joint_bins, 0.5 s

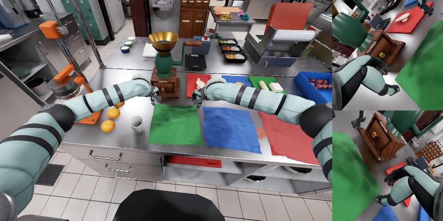R joints 73 43 -77 83 67 -58 65, 595 -103 923, 1 0 -100, 95 33 1, 40, tips 13 13 105, 18 66 105, 3 66 105. L joints 61 40 -58 85 62 -73 68, 594 119 923, 0 -1 -100, -98 20 0, 40, tips 13 -13 104, 18 -65 105, 4 -65 105. Torso joints 298. Base. Head 6 46. Camera 111 8 1423, 64 7 -77, 10 -100 -1

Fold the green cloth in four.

128 127 129 132 124 117 149 126 128 128 128 128 128 128 128 128 128 128 127 128 130 127 121 139 127 128 128 128 128 128 128 128 128 128 128 128 128 128 128 128
